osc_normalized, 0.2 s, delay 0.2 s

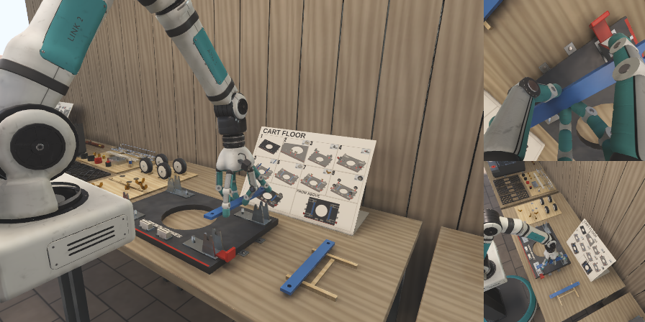R 505 -72 129, 0 -11 -99, 0 99 -11, 21, tips 0 -20 146, 89 -29 145, 9 15 145, -9 15 145, -100 -32 140. Base. Camera -108 -543 464, 77 58 -28, 60 -80 1

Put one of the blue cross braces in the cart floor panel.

[-0.003, 0.107, -0.170, 0.000, 0.000, 0.000, 0.92, 0.000, 0.000, 0.000, 0.000, 0.000, 0.000, 0.007, -0.006, 0.000, 0.000, 0.000, 0.000, 0.000, 0.000, 0.000, 0.000, 0.000, 0.000]
